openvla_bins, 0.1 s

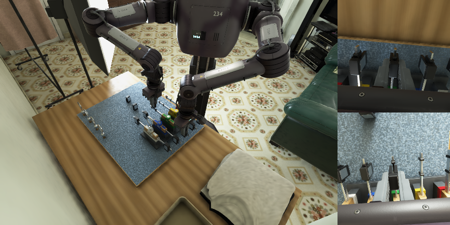R -81 -54 967, -7 62 78, 72 -51 47, 14. L 78 93 887, 0 69 73, -71 51 -48, 14. Base. Camera 1542, 0 -69 -73

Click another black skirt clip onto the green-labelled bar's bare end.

128 129 130 128 128 128 0 128 128 128 128 128 128 0 128 128 128
